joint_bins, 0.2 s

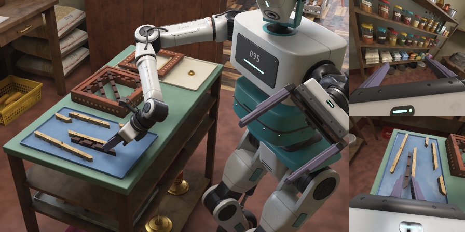R joints 83 22 -107 95 -132 98 129, 547 -209 44, 43 -53 -73, -78 -63 0, 24. L joints 15 64 46 138 67 -93 -124, 425 424 440, 95 8 -29, 20 -88 44, 128. Torso joints 305. Base. Camera 885 931 967, -38 -73 -57, -89 45 1

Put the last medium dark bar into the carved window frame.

123 126 126 123 125 125 130 48 128 128 128 128 128 128 128 255 128 128 128 128
